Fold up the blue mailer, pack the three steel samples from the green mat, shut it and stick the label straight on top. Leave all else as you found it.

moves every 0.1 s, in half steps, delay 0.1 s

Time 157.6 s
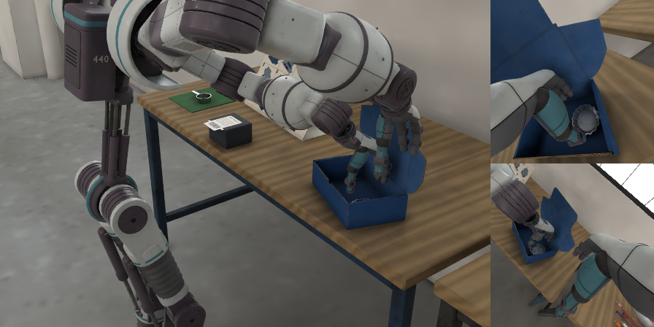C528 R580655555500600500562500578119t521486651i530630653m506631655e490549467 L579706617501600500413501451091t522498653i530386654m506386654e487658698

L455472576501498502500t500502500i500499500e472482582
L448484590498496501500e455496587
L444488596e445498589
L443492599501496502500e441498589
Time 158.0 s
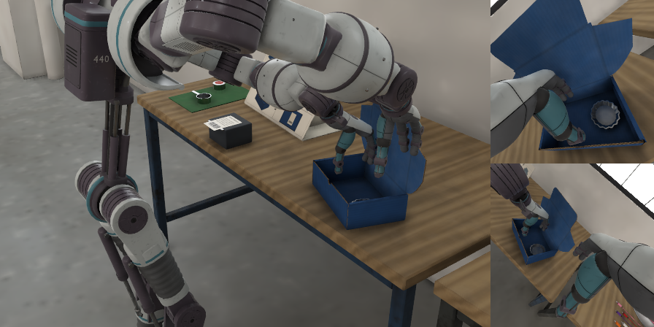C528 R580656555500600500562500578119t521486651i530630653m506631655e490549467 L570699632501600500414501449089t522497653i530387655m506387654e483652714

L442492597501496502500e436494584
L444492596501496502500e433492581
L445490598501496502500e430488580
L442492597501496502500e427488578
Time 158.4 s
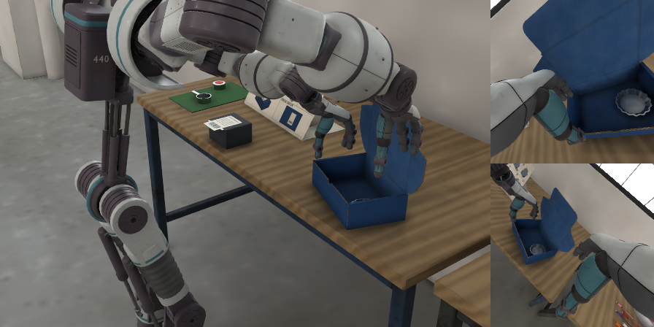C528 R580655555500600500562500578119t521486651i530630653m506631655e490549467 L558697652501600500415501447090t521497653i530387655m506387654e469651733

L442492597501496502500e422486575
L444490596e418480573
L444492596501496502500e414478568
L444494596e412478564
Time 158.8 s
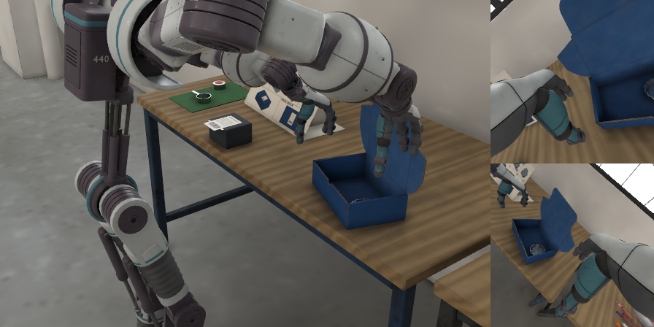C528 R580655555500600500562500578119t521486651i530630653m506631655e490549467 L546695672500600500417500445090t521497653i530387655m506387654e452648749

L446494596500496500500e405482558
L444498596500496500500e399490548
L444496596500496500500e397484545
L441498595501496502500e399474544
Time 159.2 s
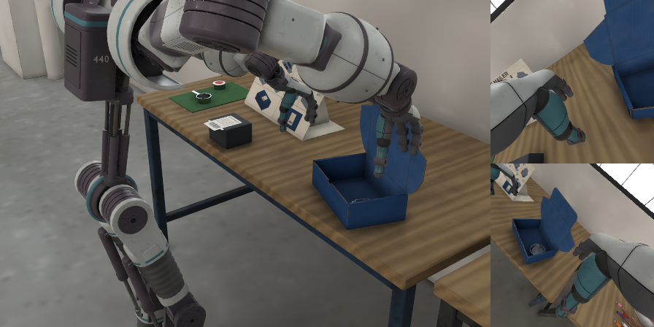C528 R580655555500600500562500578119t521486651i530630653m506631655e490549467 L534693692501600500418501443090t521497653i530387655m506387654e432645761

L444500596501494502500e400466541
L446500596e398462536
L444500596500496500500e395460530
L443500595500496500500e396458526
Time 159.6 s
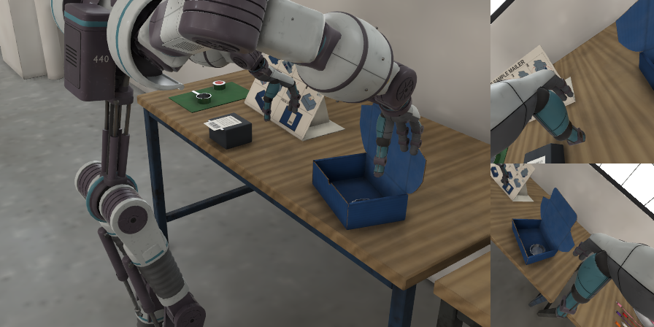C528 R580655555500600500562500578119t521486651i530630653m506631655e490549467 L522693712500600500420500440090t521497653i530387655m506387654e410638770

L443500595500496500500e400456520
L443502595500496500500e402454514
L443504595500496500500e404454511
L444504596500496500500e408452505
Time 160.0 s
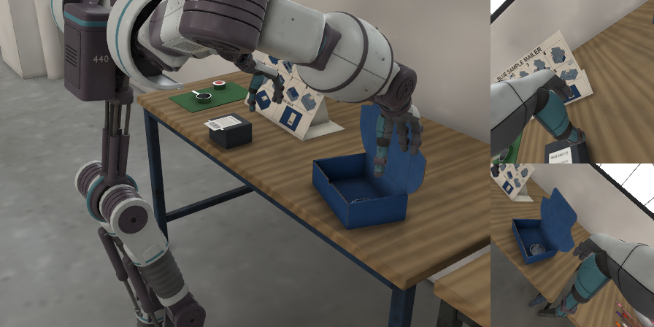C528 R580655555500600500562500578119t521486651i530630653m506631655e490549467 L510694732500600500422500438090t522497653i530387655m506387654e389629774

L444504596500496500500
L444504596500496500500
L443510595500494500500
L444510596
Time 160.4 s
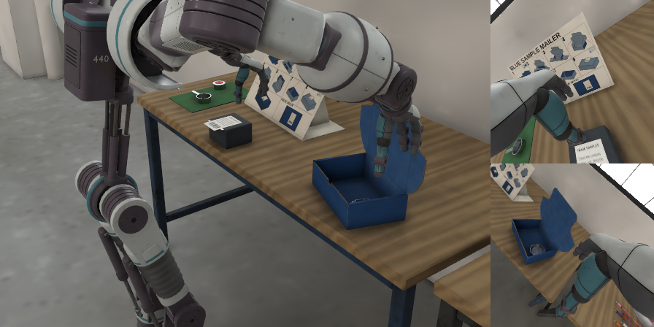C528 R580655555500600500562500578119t521486651i530630653m506631655e490549467 L498694753500600500423500436090t521497653i530387655m506387654e370619774

L444510596500496500500
L443512595500496500500
L443512595500496500500
L444512596500496500500
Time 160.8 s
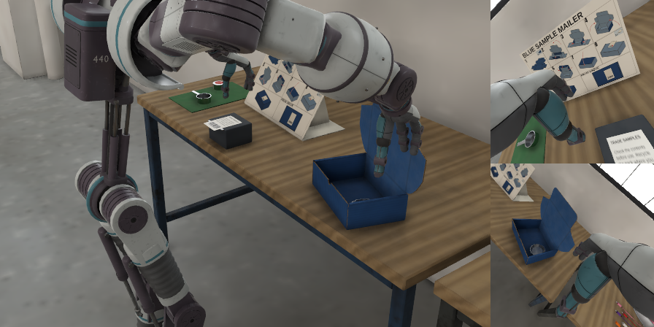C528 R580655555500600500562500578119t521486651i530630653m506631655e490549467 L486697773500600500425500433090t522497653i530387655m506387654e355611772

L446512596500496500500
L445512594500496500500
L443512595502496499500
L445514594502496499500
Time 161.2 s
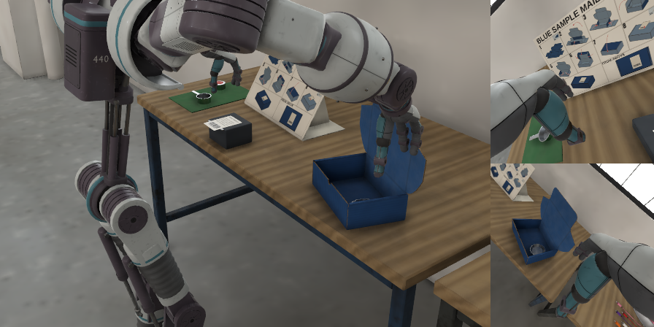C528 R580655555500600500562500578119t521486651i530630653m506631655e490549467 L474699793500600500427500431090t522497653i530387655m506387654e346605769

L446516591500496500500
L450518585
L454524581
L459532570502498499500
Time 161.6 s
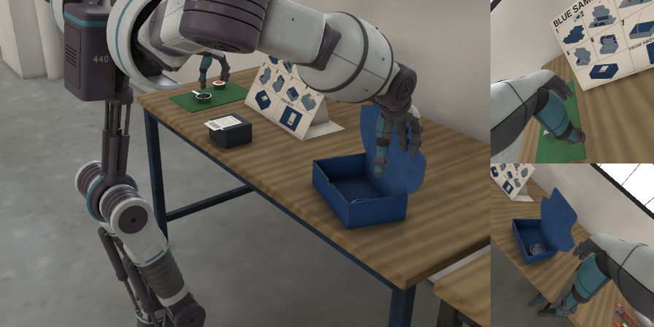C528 R580655555500600500562500578119t521486651i530630653m506631655e490549467 L463703812500600500429500430090t522497653i530387655m506387654e341601767

L462538564
L465542559e511502506
L468540553e514504507
L481526537e508506503
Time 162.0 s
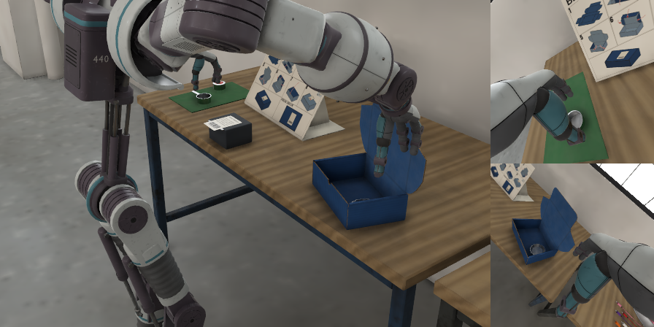C528 R580655555500600500562500578119t521486651i530630653m506631655e490549467 L454710825500600500429500429090t522497653i530387655m506387654e342602768

L491510515
hold
hold
hold
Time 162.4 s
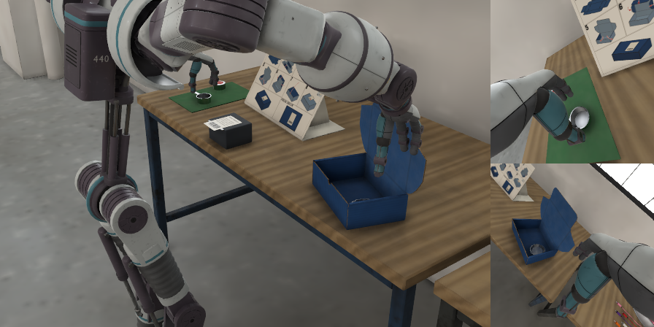C528 R580655555500600500562500578119t521486651i530630653m506631655e490549467 L452714830500600500429500429090t522497653i530387655m506387654e343603768

hold
hold
hold
hold
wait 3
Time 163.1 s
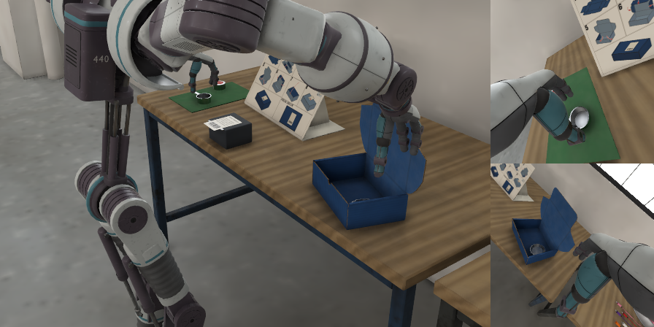C528 R580655555500600500562500578119t521486651i530630653m506631655e490549467 L452714830500600500429501429090t522497653i530387655m506387654e343603768

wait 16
L500502500
L498518501t500499500m500501500
L496538502t500494500i500503500m500502500
L497546503t500499500i501500500m500501500
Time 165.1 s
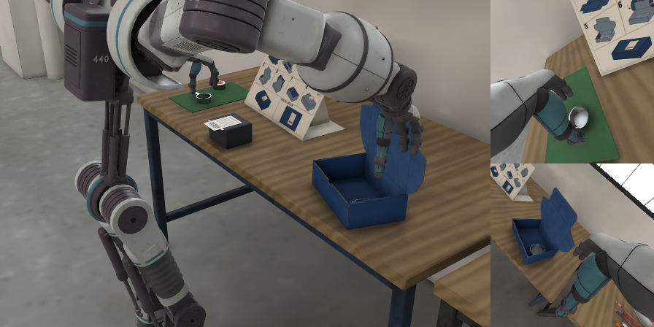C528 R580655555500600500562500578119t521486651i530630653m506631655e490549467 L452716830500600500429500429089t522497653i530387655m506387654e343603768

L499540503t500494500i500504500m500503500
L500536500t500501500i500501500m500501500
L498532501
L500518500i500499500
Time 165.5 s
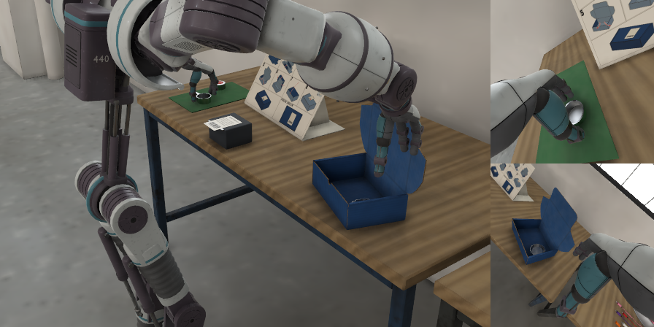C528 R580655555500600500562500578119t521486651i530630653m506631655e490549467 L451725831500600500429500429083t522493653i530390655m506389654e346607769

Li500499500
Lt500501500
Lt500499500i500501500m500502500
Lt500495500i500504500m500505500
Li500505500m500505500
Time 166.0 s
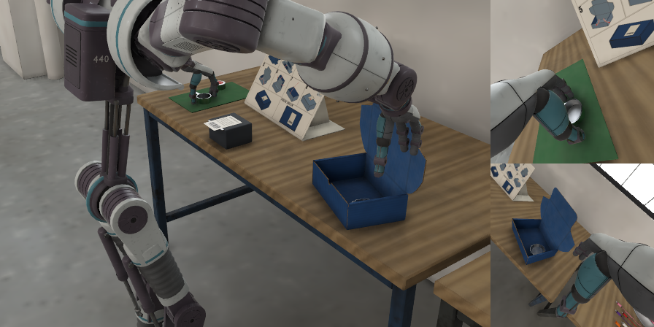C528 R580655555500600500562500578119t521486651i530630653m506631655e490549467 L451726830500600500429501429085t521495653i530389655m506389654e347608769

Lt500496500i500505500m500505500
Lt500496500i500505500m500505500
Lt500496500i500505500m500505500
Lt500496500i500505500m500505500
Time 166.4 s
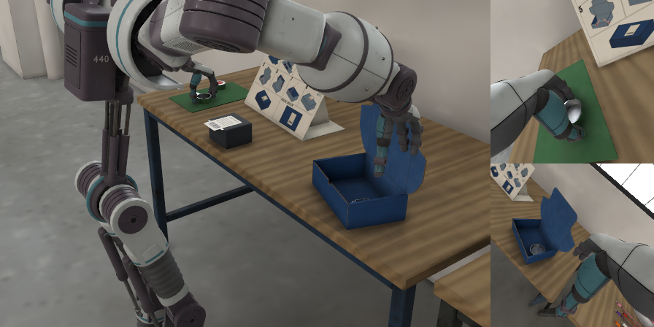C528 R580655555500600500562500578119t521486651i530630653m506631655e490549467 L451726830500600500429501429073t522489653i530396655m506396655e347608769

Lt500496500i500505500m500505500
Lt500496500i500505500m500505500
Lt500496500i500505500m500505500
Lt500496500i500505500m500505500
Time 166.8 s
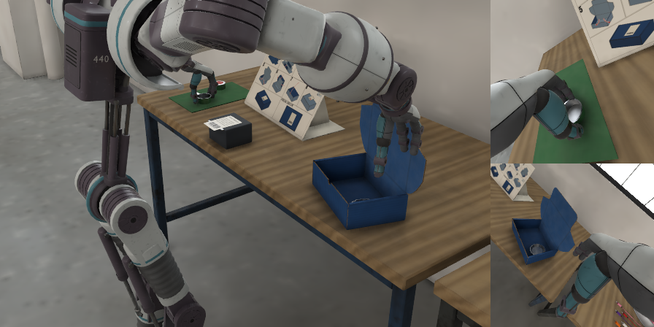C528 R580655555500600500562500578119t521486651i530630653m506631655e490549467 L451726830500600500429501429061t522484653i530402655m506403655e347608769

Lt500496500i500505500m500505500
Lt500496500i500505500m500505500
Lt500498500i500502500m500501500
Lt500492499i500504499m500501499
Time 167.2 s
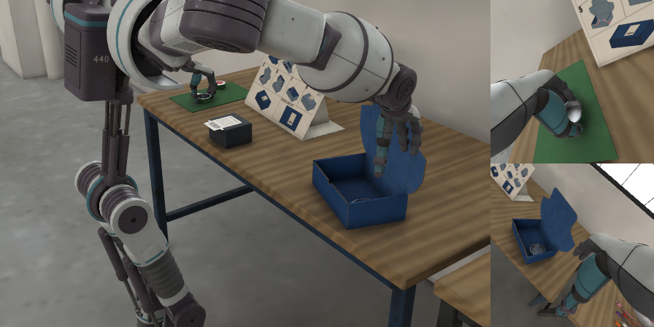C528 R580655555500600500562500578119t521486651i530630653m506631655e490549467 L451726830500600500429501429054t522482653i530407655m506408655e347608769

Lt500486499i500507499m500503499
Lt501485498i500508499m500504499
Lt501485498i500510498m500506499
Lt501485498i500511498m500507499
hold
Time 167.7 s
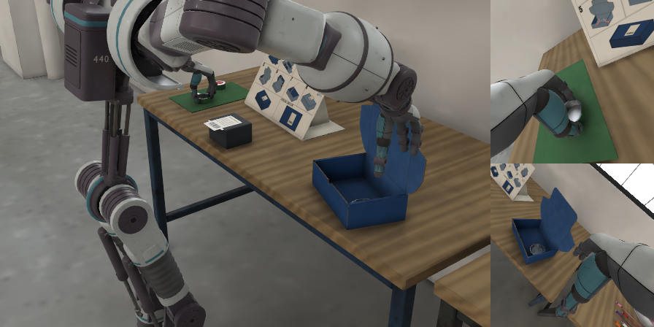C528 R580655555500600500562500578119t521486651i530630653m506631655e490549467 L451726830500600500429500429051t522479653i530407655m506408655e347608769

hold
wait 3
L500498500
L500480500
L500458500
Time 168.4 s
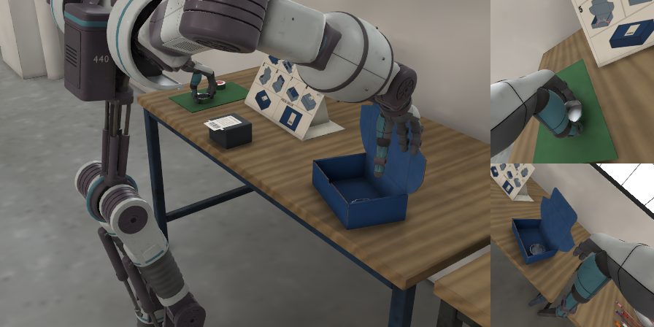C528 R580655555500600500562500578119t521486651i530630653m506631655e490549467 L451726830500600500429500429051t522480653i530408655m506408655e347608769

L500444500
L500448500
L500468500
L500490500498500501500
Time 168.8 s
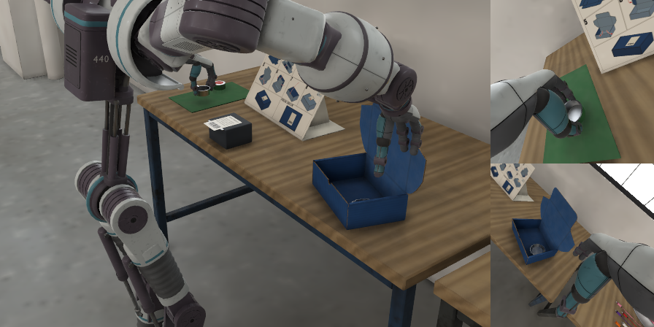C528 R580655555500600500562500578119t521486651i530630653m506631655e490549467 L451716831500600501430501429051t522480653i530408655m506408655e343604768

L500500500
hold
hold
hold
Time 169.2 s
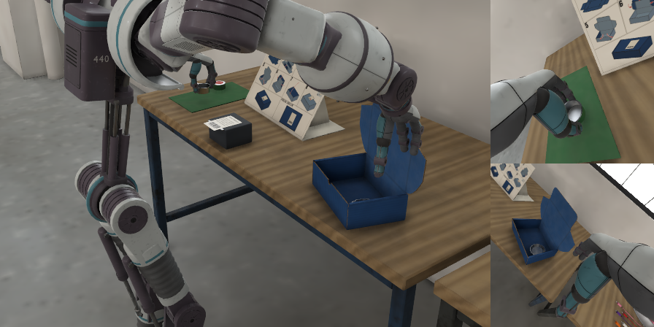C528 R580655555500600500562500578119t521486651i530630653m506631655e490549467 L451715830500600500430500429051t522480653i530408655m506408655e343603768

hold
hold
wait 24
Lt502485498i498510498m501506498
L502494495
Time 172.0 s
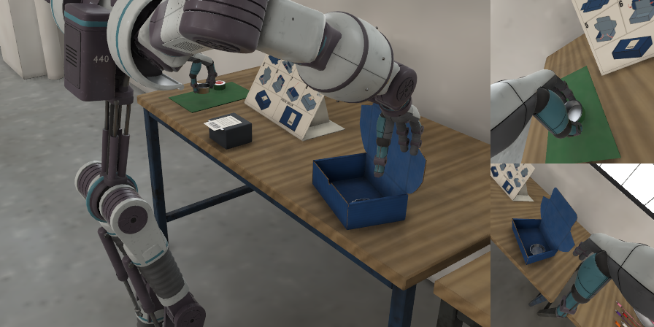C528 R580655555500600500562500578119t521486651i530630653m506631655e490549467 L451715830500600500430500429051t522480653i530408655m506408655e343603768

L517468473
L532440449
L542430432500502500500
L543438424500506500500
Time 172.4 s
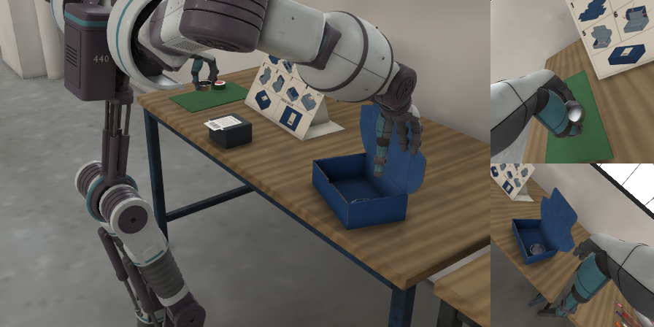C528 R580655555500600500562500578119t521486651i530630653m506631655e490549467 L455709825500600500430500429051t523480653i529408654m506409654e341601767

L548452420500512500500
L549468418500516500500
L554482413498522501500
L555490411498526501500
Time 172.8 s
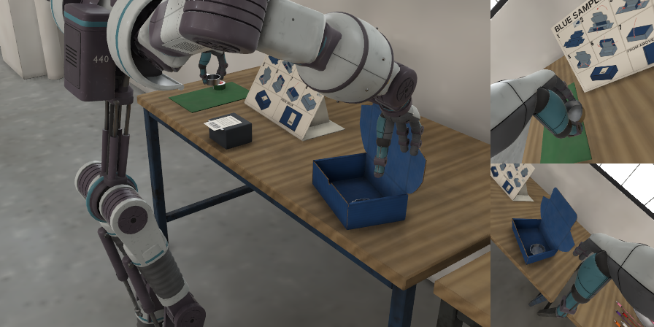C528 R580655555500600500562500578119t521486651i530630653m506631655e490549467 L464698809500600501424501435051t523480653i529408654m506409654e340600767

L557492405498526501500
L556494404500526500500e529514511
L555492406500526500500t499485498i500510499
L558492407500528500500
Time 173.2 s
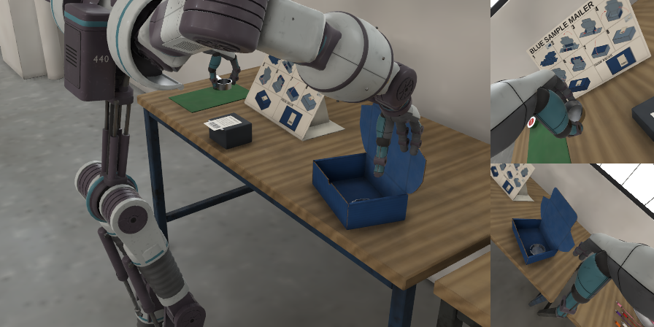C528 R580655555500600500562500578119t521486651i530630653m506631655e490549467 L476696789500600501414500450051t523480653i529408654m506409654e345603769

L555496406498528501500
L556494408498526501500
L556492408497526499500
L557494405500526500500
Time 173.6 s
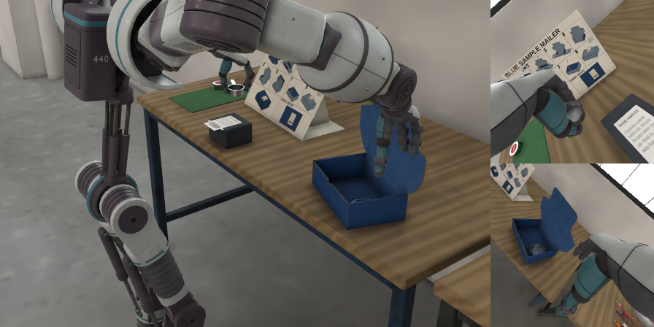C528 R580655555500600500562500578119t521486651i530630653m506631655e490549467 L488695770500600501405500467051t522480653i530408655m506409654e353608772

L555496406500526500500e558526514
L557496405498526501500e563526514
L556496408497526499500e566528511
L558498407499526498500e571532508
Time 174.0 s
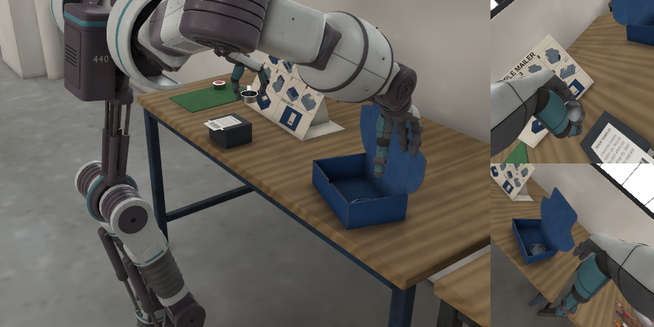C528 R580655555500600500562500578119t521486651i530630653m506631655e490549467 L500694750500600500401500486051t521480653i530408655m506409654e365614775

L556498408500526500500
L555498406500526500500
L557498405500526500500
L557500405498526501500
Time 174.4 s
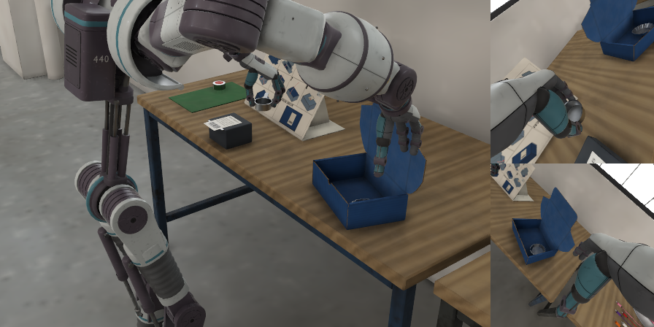C528 R580655555500600500562500578119t521486651i530630653m506631655e490549467 L512693730500600500400500505051t521480653i530408655m506409654e381621776

L558500407497526499500e590524496
L556500408499526498500e591520493
L556500408500526500500e595522487
L555500406500526500500e597522482
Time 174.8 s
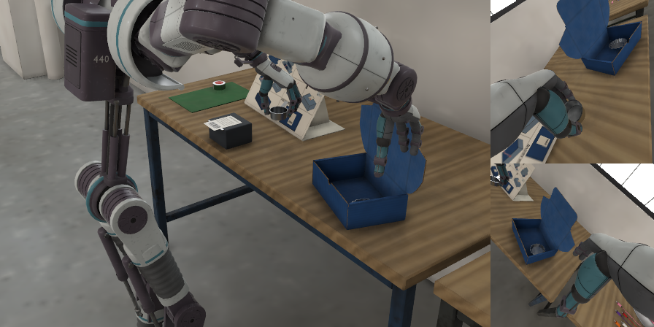C528 R580655555500600500562500578119t521486651i530630653m506631655e490549467 L524693711500600500403500524051t521480653i530408655m506409654e400627775

L555500406499524498500e597520477
L555502406499522498500
L555502406500522500500
L555504406500520500500
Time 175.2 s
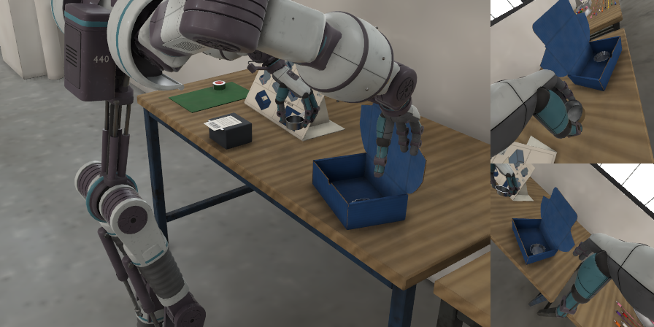C528 R580655555500600500562500578119t521486651i530630653m506631655e490549467 L536694691500600500409500541051t521480653i530408655m506409654e421631771

L556504408500518500500
L556506408499516498500e594512455
L558506407499516498500
L555506406499516498500
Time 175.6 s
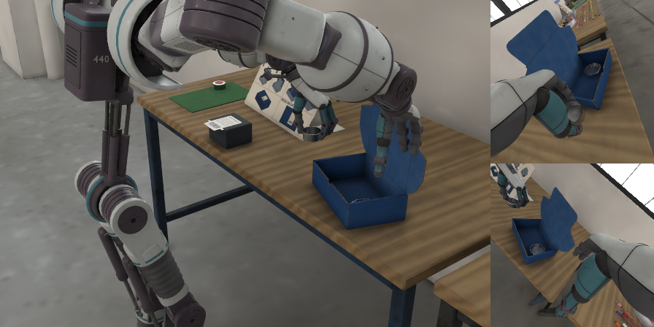C528 R580655555500600500562500578119t521486651i530630653m506631655e490549467 L548695671500600500415499553051t521480653i530408655m506409654e441635762

L551514410498514501500
L548518420499512498500
L540528437499510498500
L529540452499508498500e540516461
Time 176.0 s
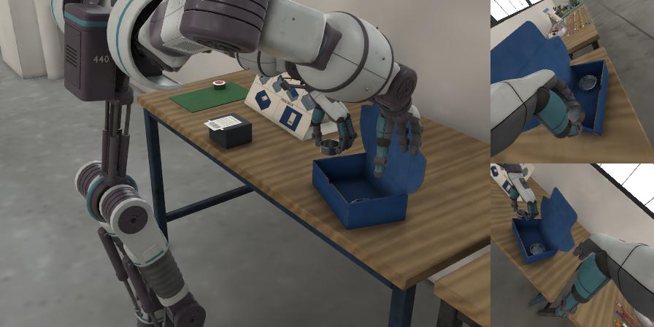C528 R580655555500600500562500578119t521486651i530630653m506631655e490549467 L559698653499600500421500562051t521480653i530408655m506409654e459638750

L516554471
L507564486499502498500
L503572497
L500574500
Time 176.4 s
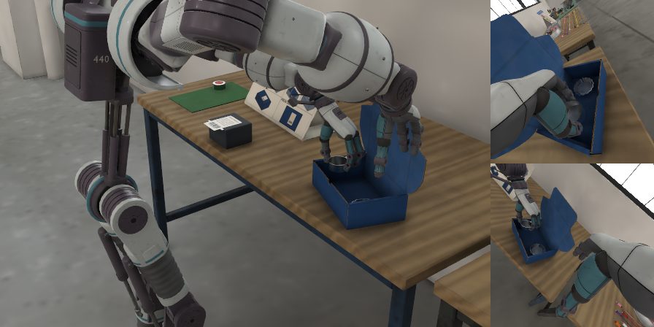C528 R580656555500600500562500578119t521486651i530630653m506631655e490549467 L563708646500600500424500565051t521480653i530408655m506409654e464643744

L500566500
L500554500
L501540502
L498532501t501488499i499508499m500504499
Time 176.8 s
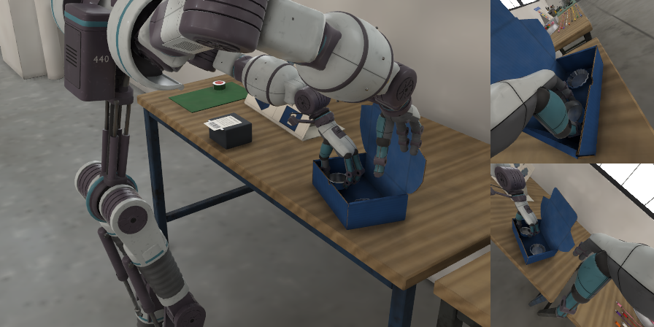C528 R580655555500600500562500578119t521486651i530630653m506631655e490549467 L563722646500600500424500565051t521480653i530408655m506409654e462650740

L500518500t500496500i500503500m500501500
L500506500t500501500i500499500m500499500
hold
Li500499500m500499500
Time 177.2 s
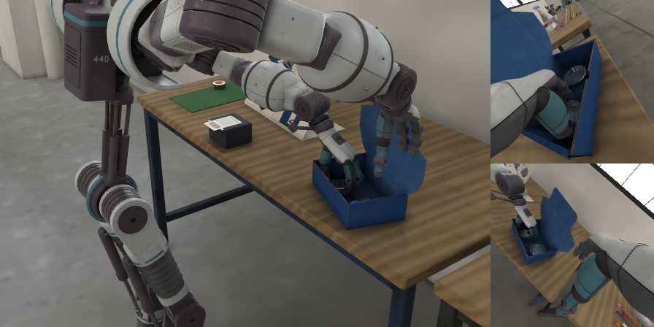C528 R580655555500600500562500578119t521486651i530630653m506631655e490549467 L563726645500600500424501565054t521482654i530407655m506407655e461652739

Lt500501500i500499500m500499500
Lt500503500i500497500m500497500
Lt500506500i500492500m500492500
Lt500504500
Lt500501500i500496500
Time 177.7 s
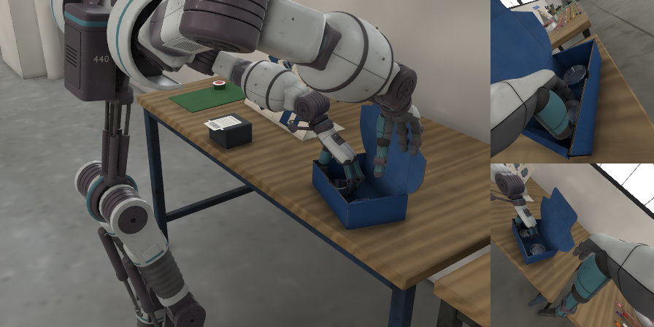C528 R580655555500600500562500578119t521486651i530630653m506631655e490549467 L563726646500600500424501565064t521486654i530401655m506401655e461653739

hold
L500500500501500502500t500499500
hold
hold
hold
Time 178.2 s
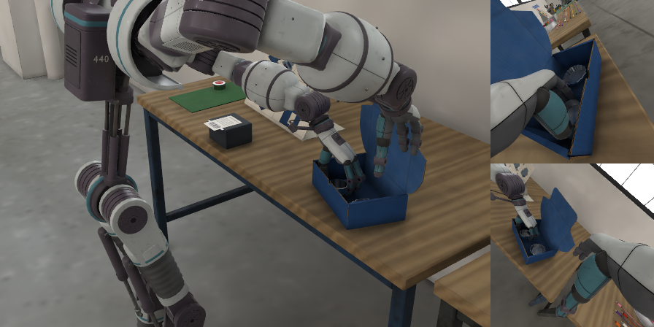C528 R580655555500600500562500578119t521486651i530630653m506631655e490549467 L563726646500600500424500565067t521486653i530399655m506399655e462652739

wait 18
L500462500e505478511
L500426500e509462520
L501404502e512454523
L494414502500500500500t500502500i500498500m500498500e507460521
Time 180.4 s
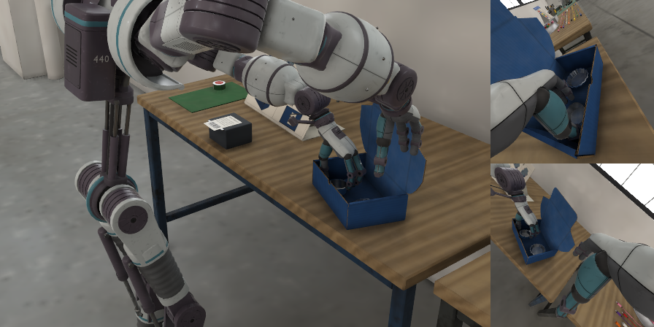C528 R580655555500600500562500578119t521486651i530630653m506631655e490549467 L564719646500600500424500565066t521486654i530399655m506399655e463648741

L494420516500496500500t500505500i500495500m500494500e499462527
L487432534500494500500t500507500i500493500m500493500
L475456559501490502500
L468466577500486500500
